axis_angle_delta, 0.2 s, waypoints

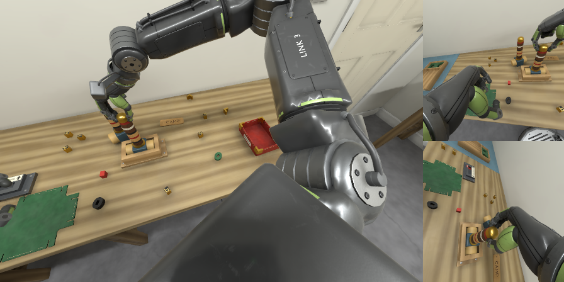R 515 -73 204, 0 -1 -100, 80 60 -1, 25, tips 14 26 124, 25 66 125, 6 66 125, -10 42 56, -22 41 51. L 402 175 236, 0 -39 -92, -100 1 -1, 29, tips 16 -16 107, 16 -77 108, 6 -44 74, -10 -40 66, -21 -39 59. Base. Head -41 53. Camera 77 -47 548, 45 -40 -80, -66 -75 0

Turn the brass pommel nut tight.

right position: 0.0 0.0 -0.1; rotation: -0.02 -0.02 -1.00 20.3; gripper: 1.0; thumb: 0.4 1.3 -0.4; index: -0.2 -0.7 -0.2; middle: 0.0 -0.6 -0.2; ring: 0.0 0.1 0.0; little: 0.0 0.1 0.0
left position: 0.0 0.0 0.0; gripper: 3.0; thumb: -0.1 0.0 0.1; index: 0.0 -0.1 0.0; middle: 0.0 0.0 0.0; ring: -0.1 0.0 0.1; little: 0.0 0.0 0.0
base: 0.0 0.0 0.0
